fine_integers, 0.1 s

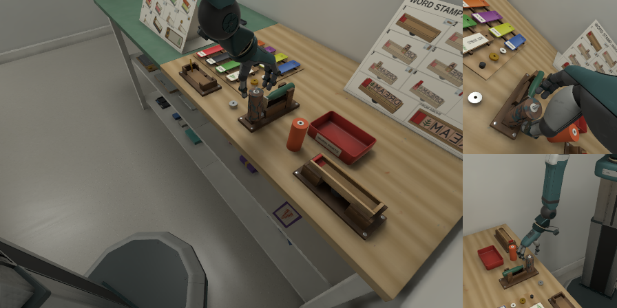R 538 -233 122, 0 1 -100, 88 -47 0, 58, tips 15 10 124, 23 83 125, 6 84 125. Base. Camera 44 -433 502, 55 31 -78, 48 -88 -1
53847,-23259,12180,-26875,-16125,-57,5769,1497,1047,12389,2335,8280,12506,640,8352,12525,0,0,0

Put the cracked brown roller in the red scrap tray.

53827,-23400,9970,-26884,-16170,-75,5765,1503,1043,12390,2333,8300,12507,637,8362,12523,-2,0,0
